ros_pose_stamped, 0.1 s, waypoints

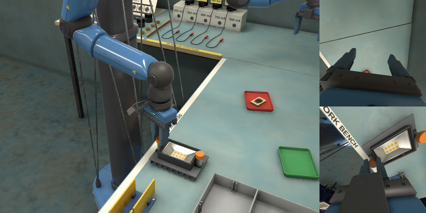R 221 -220 70, 0 0 -100, 96 -28 0, 23. L 456 548 204, 4 2 -100, 96 -28 4, 94. Base. Camera 634 -848 712, -45 69 -57, 83 55 0
right_pose: {position: {x: 0.2213, y: -0.2196, z: 0.0705}, orientation: {x: -0.800, y: -0.600, z: -0.001, w: 0.001}}
right_gripper: {position: 0.0233}
left_pose: {position: {x: 0.4564, y: 0.5478, z: 0.2037}, orientation: {x: 0.800, y: 0.600, z: 0.025, w: 0.004}}
left_gripper: {position: 0.0940}
base: {forward: 0.0000, left: 0.0000, turn_left: 0.000}

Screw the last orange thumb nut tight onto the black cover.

right_pose: {position: {x: 0.2214, y: -0.2196, z: 0.0693}, orientation: {x: -0.934, y: -0.357, z: -0.001, w: 0.001}}
right_gripper: {position: 0.0000}
left_pose: {position: {x: 0.4567, y: 0.5470, z: 0.2040}, orientation: {x: 0.802, y: 0.596, z: 0.025, w: 0.004}}
base: {forward: 0.0001, left: -0.0001, turn_left: 0.000}
